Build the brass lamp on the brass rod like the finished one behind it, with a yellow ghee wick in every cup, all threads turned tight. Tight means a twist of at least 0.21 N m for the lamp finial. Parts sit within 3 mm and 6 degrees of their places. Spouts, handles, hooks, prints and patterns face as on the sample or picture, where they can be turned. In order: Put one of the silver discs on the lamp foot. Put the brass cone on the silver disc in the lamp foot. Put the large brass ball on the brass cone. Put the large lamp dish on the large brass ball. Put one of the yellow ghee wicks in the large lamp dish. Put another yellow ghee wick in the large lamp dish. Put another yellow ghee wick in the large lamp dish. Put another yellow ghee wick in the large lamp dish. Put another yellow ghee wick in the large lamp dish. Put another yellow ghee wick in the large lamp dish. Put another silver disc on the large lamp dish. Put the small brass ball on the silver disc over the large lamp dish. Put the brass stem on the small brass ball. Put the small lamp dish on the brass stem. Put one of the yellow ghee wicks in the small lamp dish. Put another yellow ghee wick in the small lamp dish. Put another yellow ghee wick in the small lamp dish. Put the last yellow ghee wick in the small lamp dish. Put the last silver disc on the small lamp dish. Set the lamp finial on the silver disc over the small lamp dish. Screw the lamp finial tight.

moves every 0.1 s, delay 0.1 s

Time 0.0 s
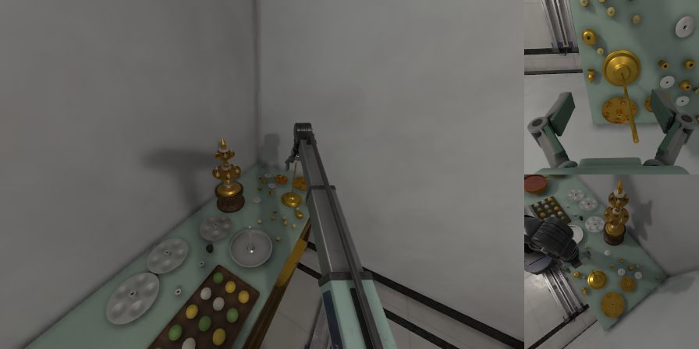C534 R547627442500600500415500552096e547577418

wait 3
R500501500e500500500
hold
Re500499500
hold
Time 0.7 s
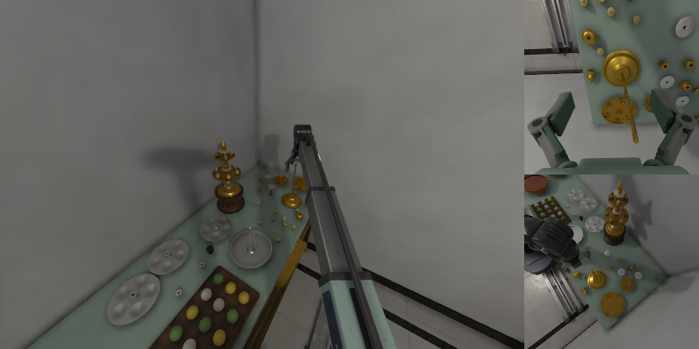C534 R542631438500600500416500554096e542581414

Re499498500
Re499499500
Re500497499
Re499498500
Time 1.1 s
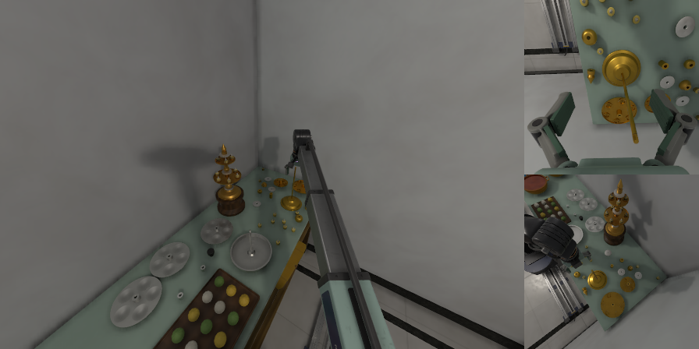C534 R546634442500600500415500552096e546583418

Re499498499
Re499498500
Re499498500
Re499496499
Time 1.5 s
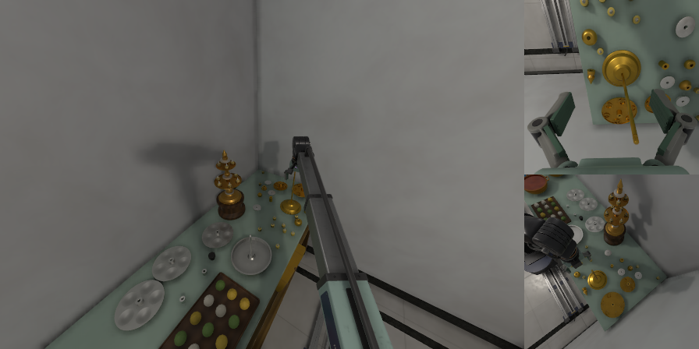C534 R543645444500600500415500552096e543593419

Re500497499
Re500497499
Re500497499
Re500497499
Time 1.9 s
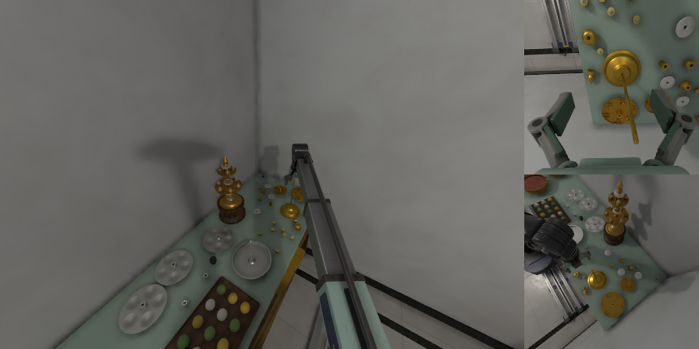C534 R548652442500600500414500552096e548599418

R500500500e500497499
Re499497499
Re500497499
Re500498499
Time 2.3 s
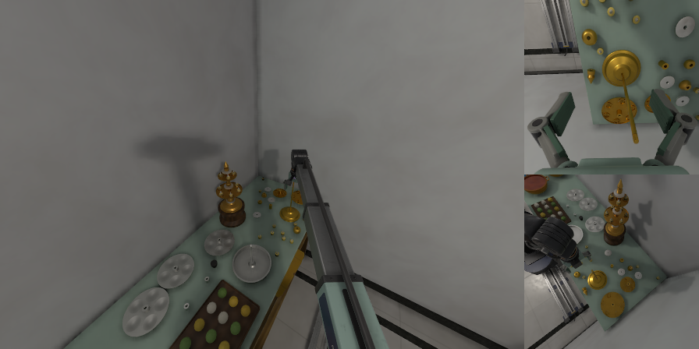C534 R547659443500600500415500552096e547605418

R500499500
hold
hold
R499500500500501500468
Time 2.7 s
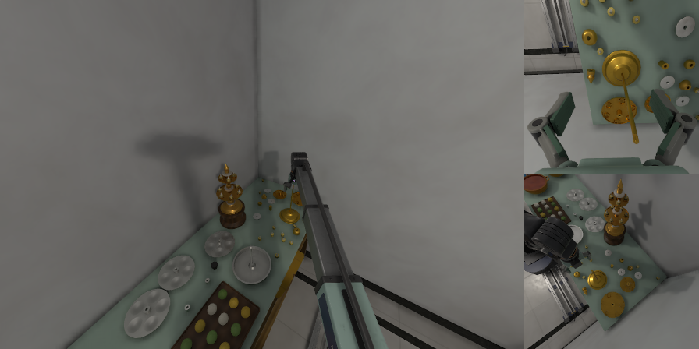C534 R546663441500600500415500552096e546609416

R493502502498506501500
R487505505496512503500
R481507507495517504500
R480508508494520505500
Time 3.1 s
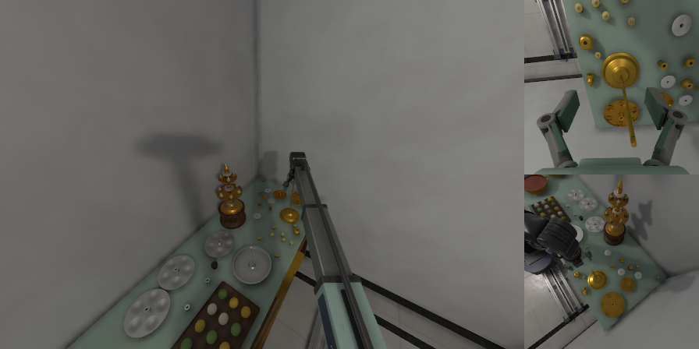C534 R542664442497600497421500562064e545610419

R478508508494521505500
R478509509494521506500
R478510509495521506500
R478510509496521507500
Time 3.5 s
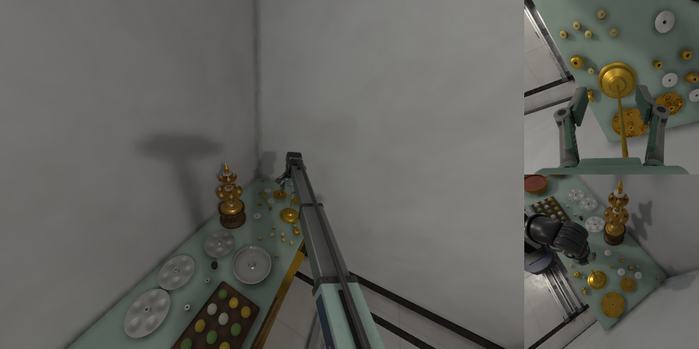C534 R535667445489599491440500580064e542613425

R478509508496522507500
R477508509497522507500
R477508509497521507500
R477509509497521508500
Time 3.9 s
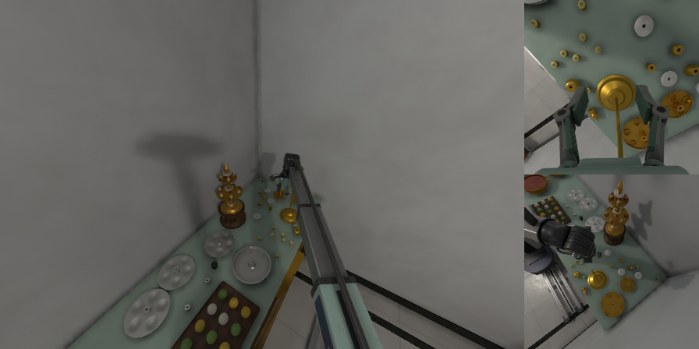C534 R527671448478597492463500593064e540617428

R477509509498521508500
R478509509498521508500
R478509509499521508500
R478509510499521508500
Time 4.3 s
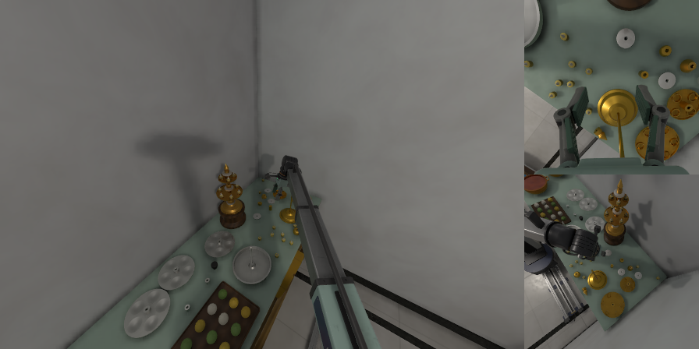C534 R520673451469595495485500599064e539620429

R479509510500521508500
R480509510501521508500
R481510511501521508500
R482511512502521508500
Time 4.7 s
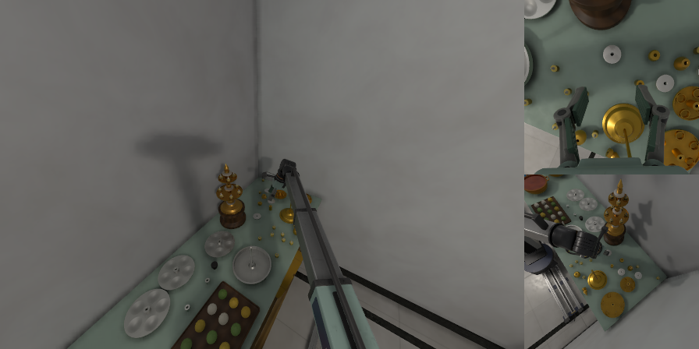C534 R512677455460591504511500599064e537625428

R483511513502522508500
R484511513503522508500
R485512514503521508500
R487513515504521507500
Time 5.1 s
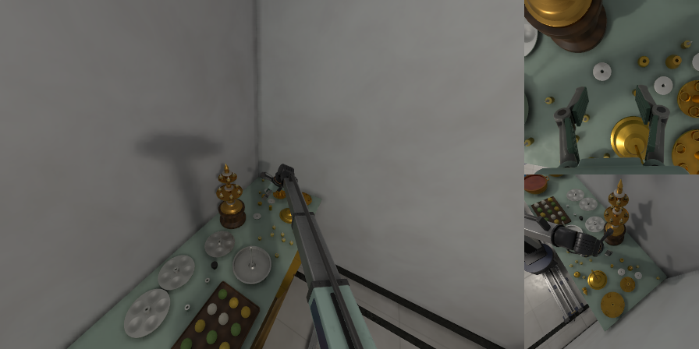C534 R506681460454586520540500592064e534632424

R489514516504521507500
R491513516505521507500
R493515517505521507500
R495516519505521506500
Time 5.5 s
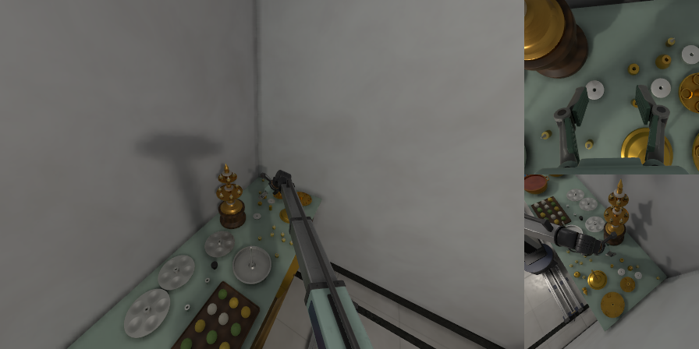C534 R502686465453582534559500581064e531637421

R498517521506521505500
R502518523506521505500
R506521524506521505500
R510522527507522505500
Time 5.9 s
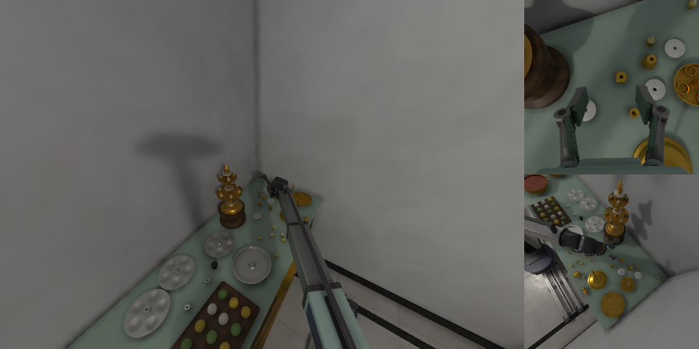C534 R502692473459576551578500563064e528646419

R517525531507522504500
R524528534507521503500
R530529536507519503500
R532528534506517502500
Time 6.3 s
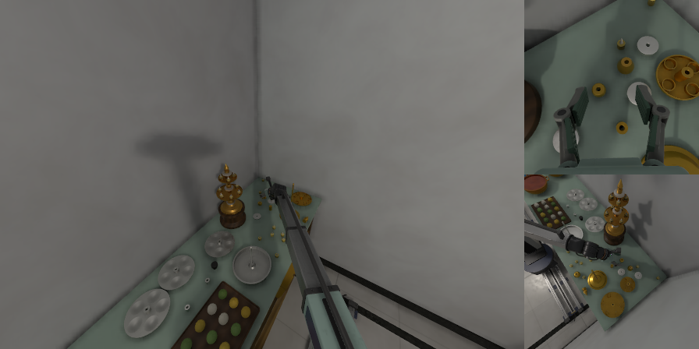C534 R510702485472568567593500538064e528660422

R527522528505514502500
R520516520504510501500
R511509511
hold
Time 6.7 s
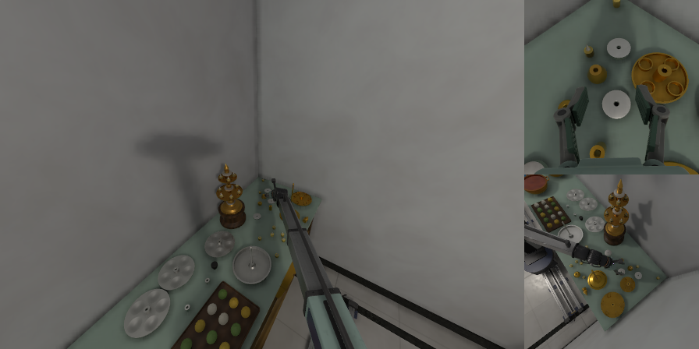C534 R517709493480565574597501526064e530667426

hold
hold
R500509499
R501519499
R501528498
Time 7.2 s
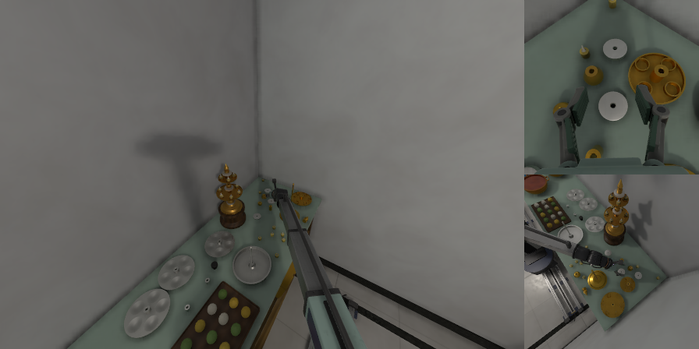C534 R518710494481564574597500525064e531670427

R501531498
R501527499
R501521499
R500513500
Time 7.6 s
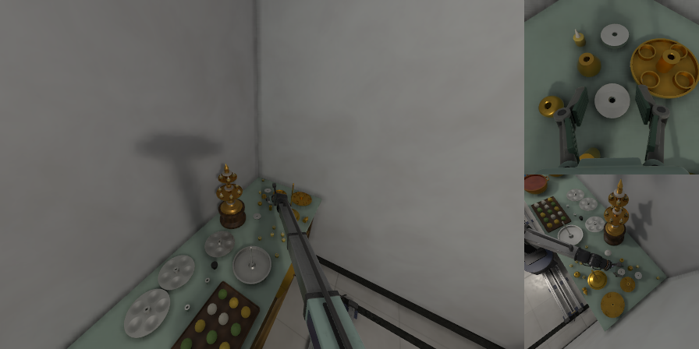C534 R518719493481564574597500525064e531677426

R500505500
R500501500
hold
hold
R500500500500500500478
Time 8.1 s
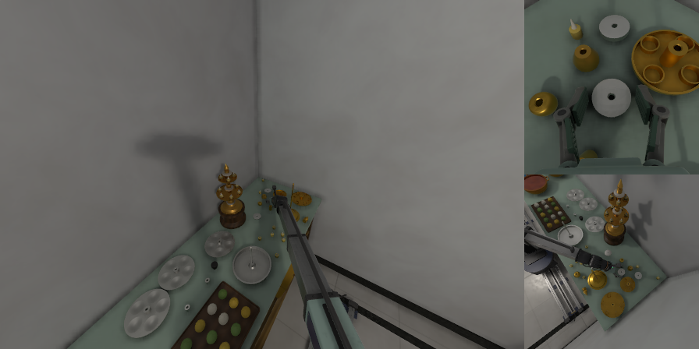C534 R518723493481564574597500525064e531680427

hold
hold
hold
hold
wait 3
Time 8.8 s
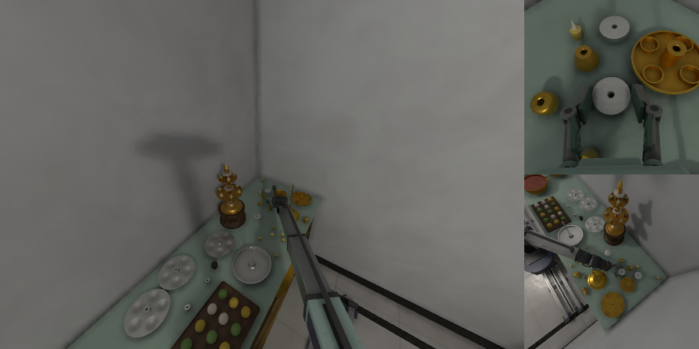C534 R518722493481564574597500525052e531680427

R500497501
R500488501
R499474500
R497458497
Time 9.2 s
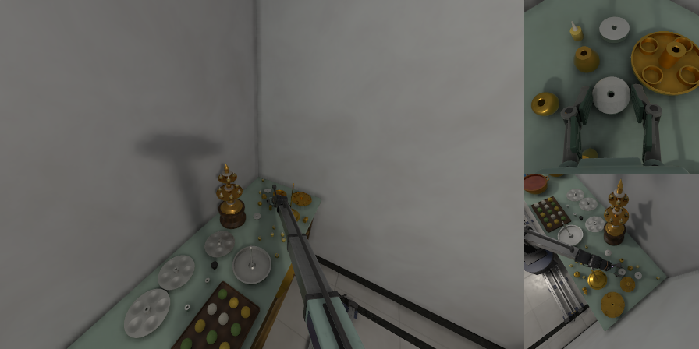C534 R518721493481564574597500525051e531679426

R494452492
R495463492500501500500
hold
R499496499
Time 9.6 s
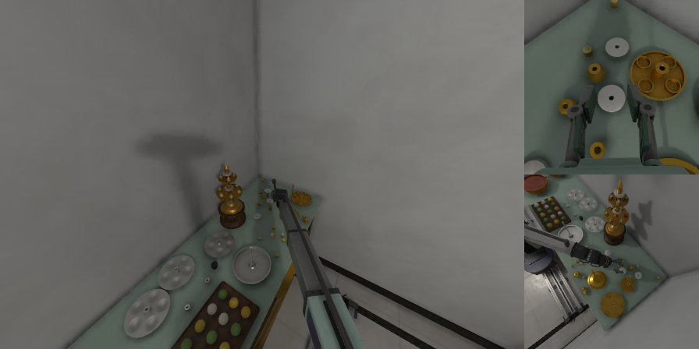C534 R517706491481564574597500525042e530666424

hold
R500500500500500500522
R500503503
R499507508
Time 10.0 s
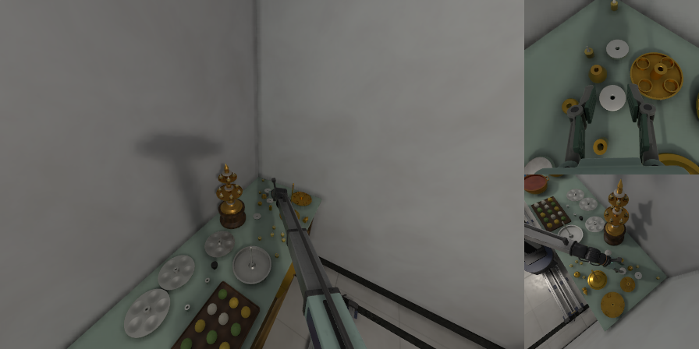C534 R517705491482564574597500524043e529665424

R499509511500499500500
R499510511
R499507508
hold
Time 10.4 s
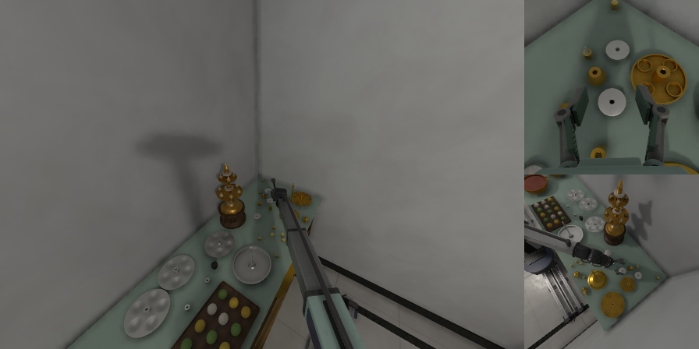C534 R516708494481564574597500525064e529668428

hold
hold
R500509499
R500519499
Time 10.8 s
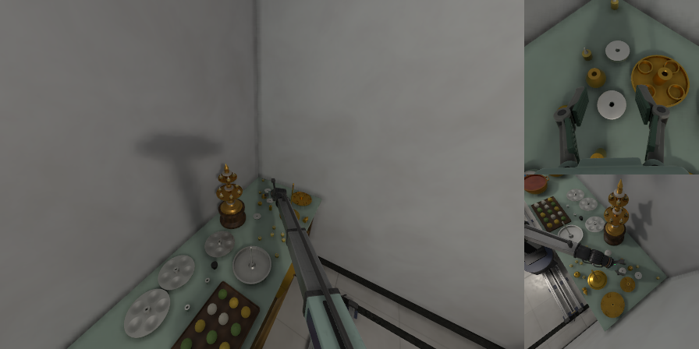C534 R516710495481564574597500525064e529669428

R499528500
R499531500
R499527500
R499521500
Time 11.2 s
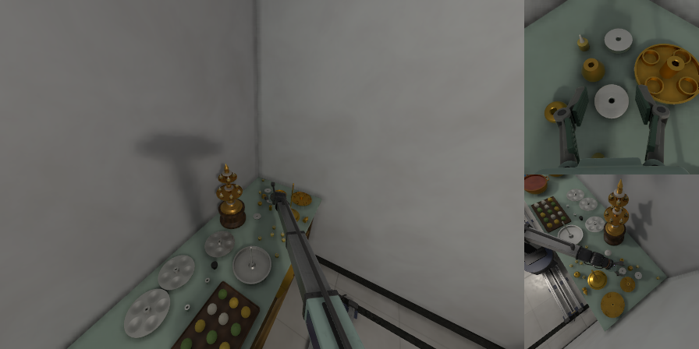C534 R516719495481564574597500525064e529677428

R500513499
hold
R500501500
hold
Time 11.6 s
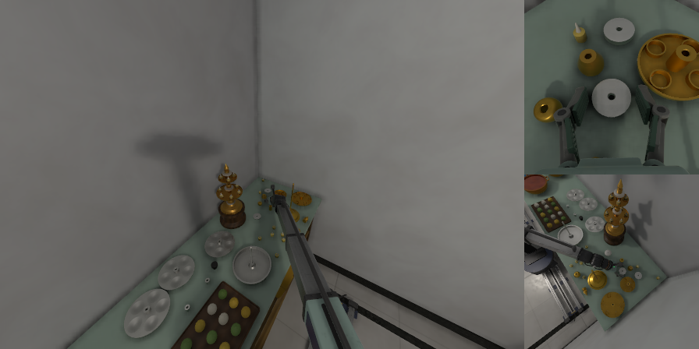C534 R516723495481564574597500525064e529680428

hold
R500500500500500500478
hold
hold
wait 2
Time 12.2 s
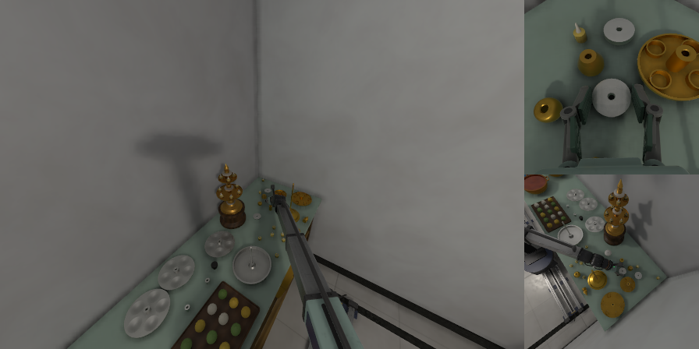C534 R516723495481564574597500525053e529680428

hold
R500496500
R500487500
R499472499
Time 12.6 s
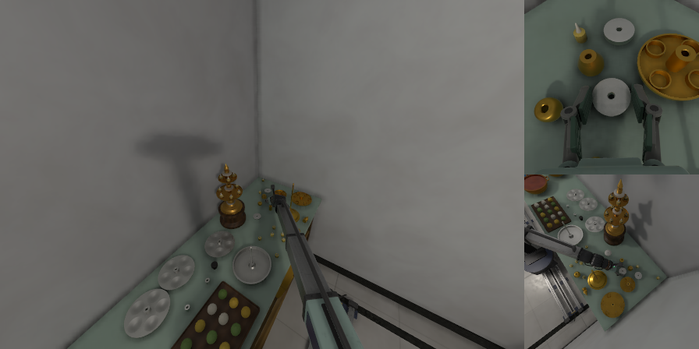C534 R516722494481564574597500525052e529680428

R499457495
R498447488
R497443479
R498441473
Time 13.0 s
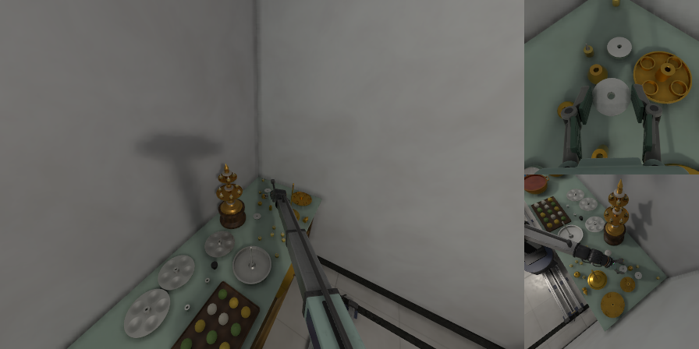C534 R515707492481565574597500525052e529669426

R501440471
R507440472500501500500
R514440475
R522440478
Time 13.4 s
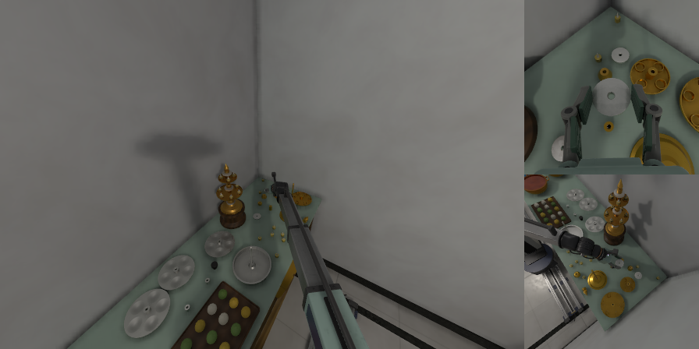C534 R516686482481565574597500524052e529650416

R529442482501501500500
R535445486
R540448490
R542451493500501500500
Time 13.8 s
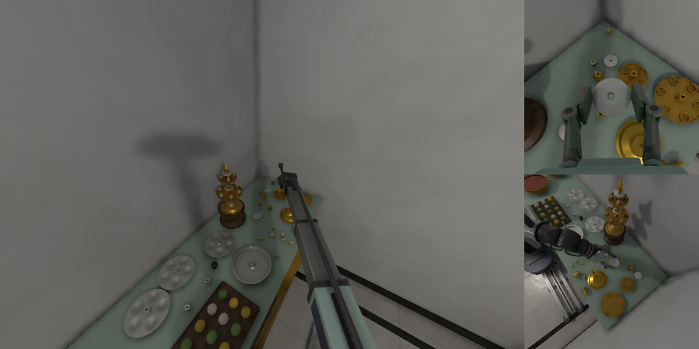C534 R528664476482564575597500523052e540628408

R544455495
R538462496
R529471498
R518483499
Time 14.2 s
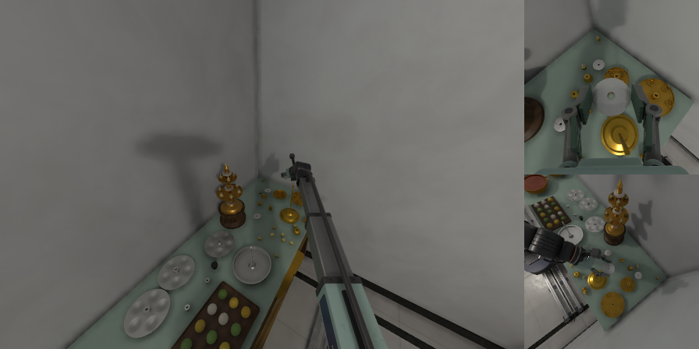C534 R541651474483564574597500523052e549617407

R509491500
hold
hold
hold
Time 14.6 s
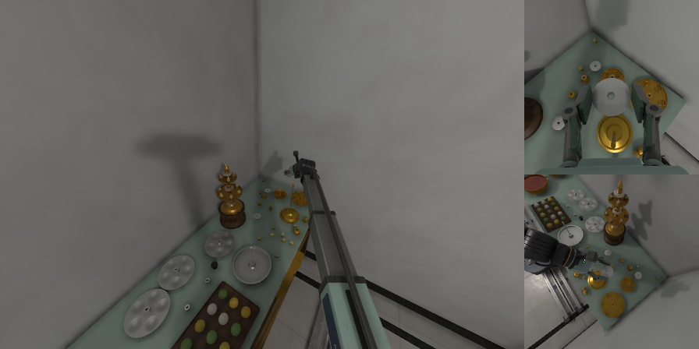C534 R544648474483564575597500522052e554613407

R502500491
R504501481
R507501470
R508501465
R508502466
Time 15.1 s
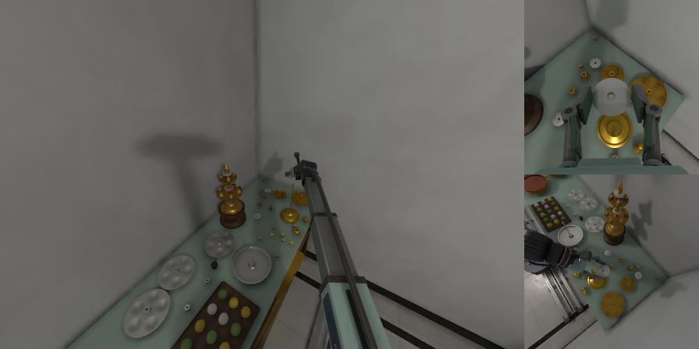C534 R546648467483564575597500522052e555614398

R507504471
R505506481
R502508491
R500509498
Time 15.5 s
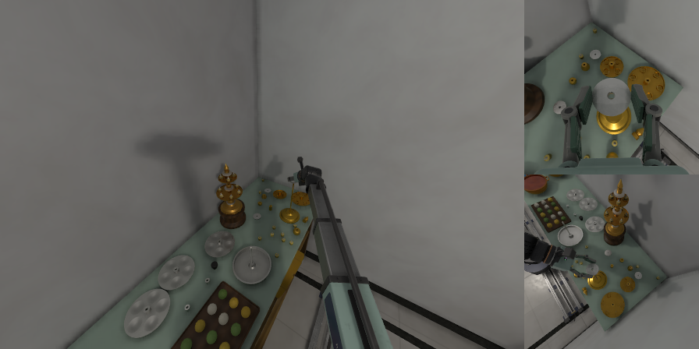C534 R548649458483564575597500522052e557615391

R500509500
R500510500
R500512500
R500520500
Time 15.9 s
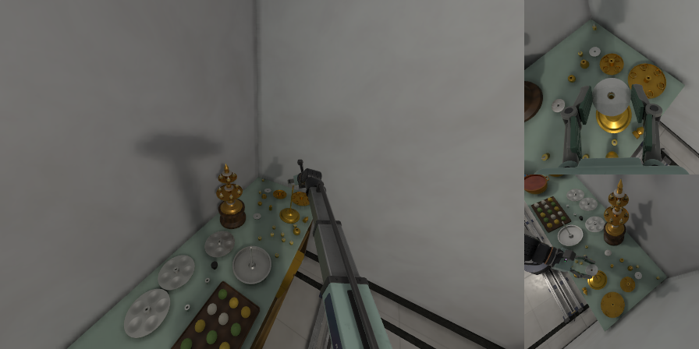C534 R548653458483564575597500522052e557618390

R500530499
R500541499
R500546499
R500550500
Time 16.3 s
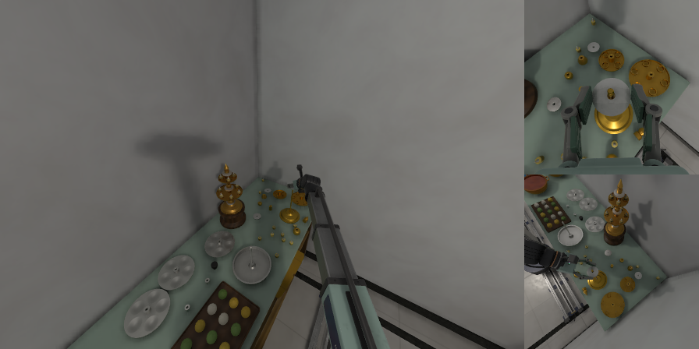C534 R548665458483564575597500522052e557630390

R500550500
R500550500
R500551499
R500551499
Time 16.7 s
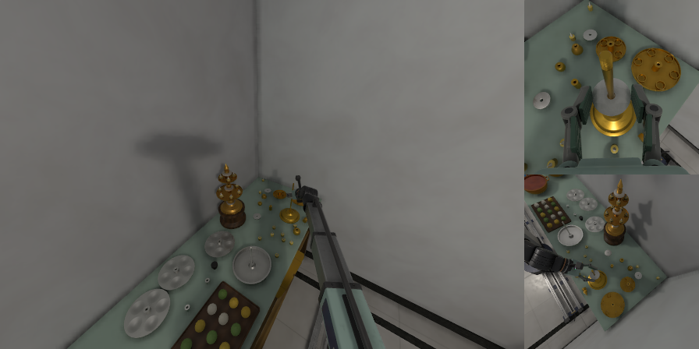C534 R548683458483564575597500523052e557646390

R500550499
R500549500
R500548499
R500540499
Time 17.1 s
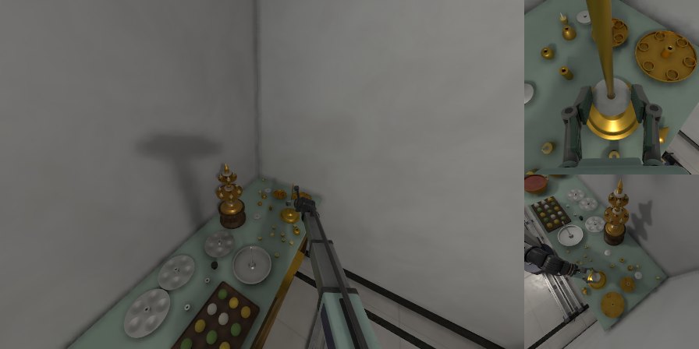C534 R548701458483564575597500522052e557662391

R500530500
R500520500
R500514500
hold
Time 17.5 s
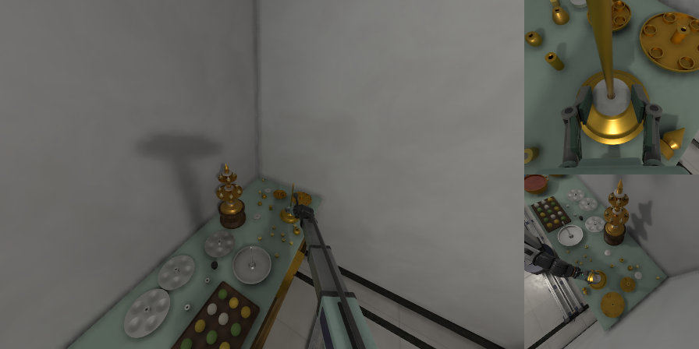C534 R548711458483564575597500522052e557669391

hold
hold
R500501500500500500513
hold
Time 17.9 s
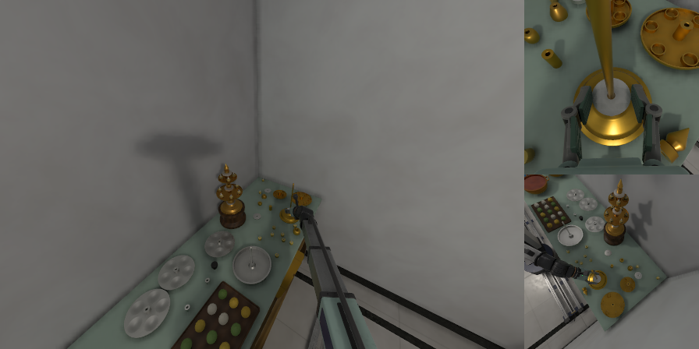C534 R548713458483564575597500522052e557670391

hold
hold
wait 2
R501497496
R502491490
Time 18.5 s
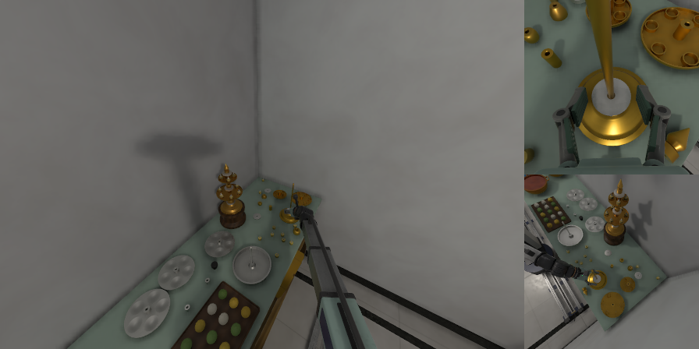C534 R548713458483564575597500522065e557670391

R502484481
R500478473
R487479470
R468486473500499500500
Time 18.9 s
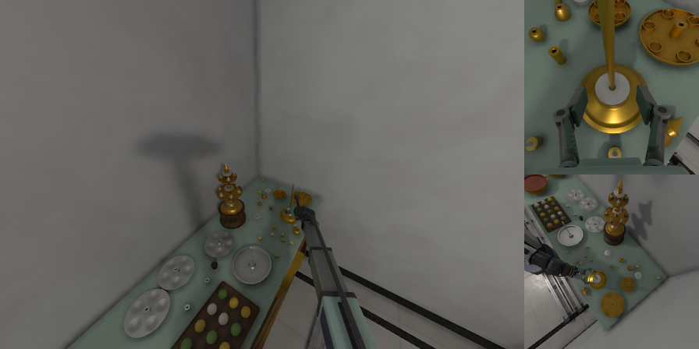C534 R549708452483564575597500522065e557666385

R450495480500498500500
R441501489
R438504500500498500500
R439505513500497500500
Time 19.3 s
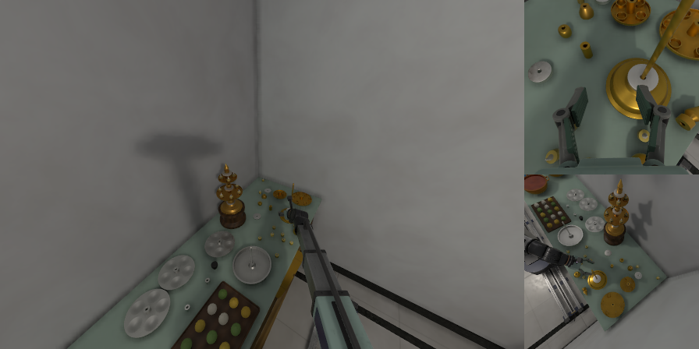C534 R534705444482564575597500524065e545663378

R446505528500497500500
R455504541500497500500
R467503552
R477503559500497500500
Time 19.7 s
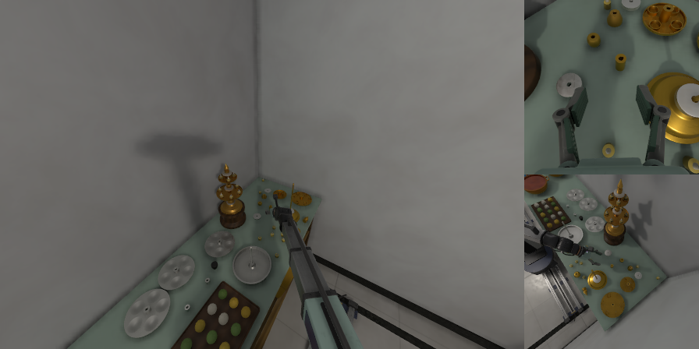C534 R513707455479564574596500527065e527665391

R486502562
R490502564500498500500
R493502564500498500500
R494503564500498500500
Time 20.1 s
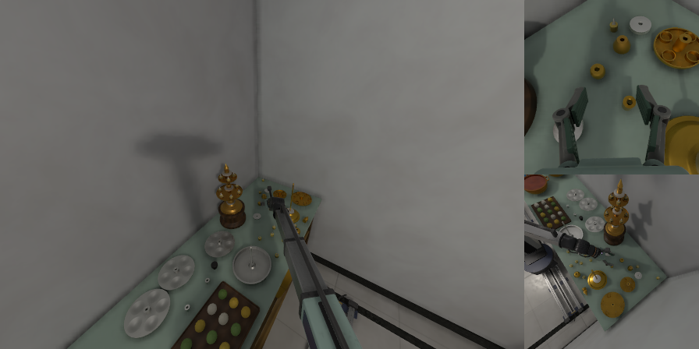C534 R508707474478564573596500529065e524666408

R495502562
R495502559500498500500
R495501550
R497501538
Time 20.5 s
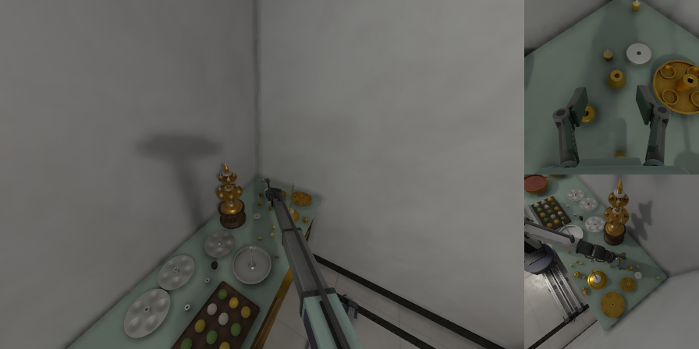C534 R506708496476565573595500531065e523667430

R498500523
R499500511
hold
hold
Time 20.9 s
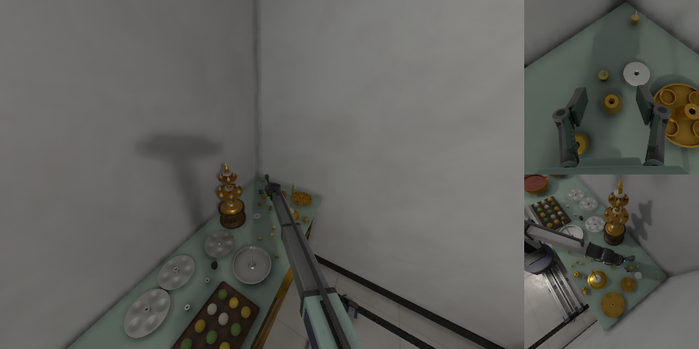C534 R505709506476565572595500532065e522668441

hold
R500506500500500500486
R500513500
R499520500
R499523500
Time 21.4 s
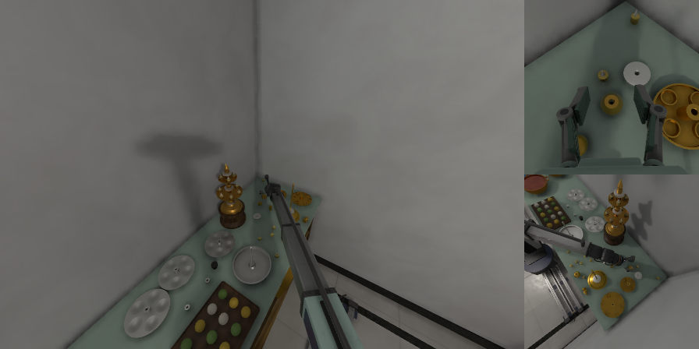C534 R505711506476565572595500532051e522671441

R499524500
R500523500
R500519500
R500514500
